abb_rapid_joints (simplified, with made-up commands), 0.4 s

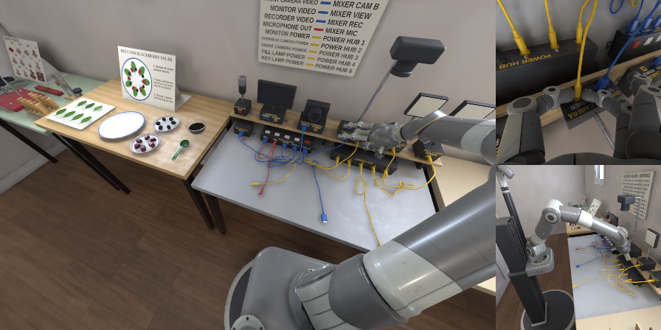R joints 52 38 35 91 7 47 -129, 724 -162 124, 48 37 -79, 9 88 47, 11, tips 0 -18 159, 30 95 176, 0 15 161, -30 95 176. Torso joints 658. Base. Head 16 52. Camera 12 177 700, 59 17 -79, 28 -96 0
MoveAbsJ [51.6,37.5,35.3,90.6,6.9,47.4,-128.6], v10, fine, tool0;
g_MoveTo 10.6;
Set_thumb [0.0,-18.4,159.0];
Set_index [30.3,95.1,176.3];
Set_middle [0.0,15.5,160.7];
Set_ring [-30.3,94.8,176.3];
Set_torso [657.9];
Set_base [0.0,0.0,0.0];
Set_head [16.1,51.9];

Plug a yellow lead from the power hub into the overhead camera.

MoveAbsJ [52.5,36.8,35.9,92.4,7.6,46.4,-128.9], v20, fine, tool0;
g_MoveTo 12.9;
Set_thumb [0.0,-19.3,158.0];
Set_index [30.3,121.5,159.4];
Set_middle [0.0,16.4,160.7];
Set_ring [-30.3,122.6,158.9];
Set_base [-0.2,0.0,0.0];
Set_head [16.2,51.9];
